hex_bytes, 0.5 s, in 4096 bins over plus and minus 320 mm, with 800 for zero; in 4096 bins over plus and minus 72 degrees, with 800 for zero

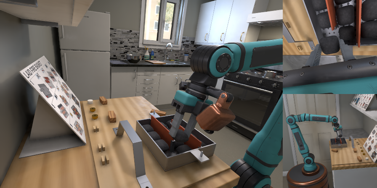R 136 246 387, -25 96 -11, 87 27 40, 47. Camera 355, 2 32 95, 100 -7 0

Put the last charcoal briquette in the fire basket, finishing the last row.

8017F9966800800800971
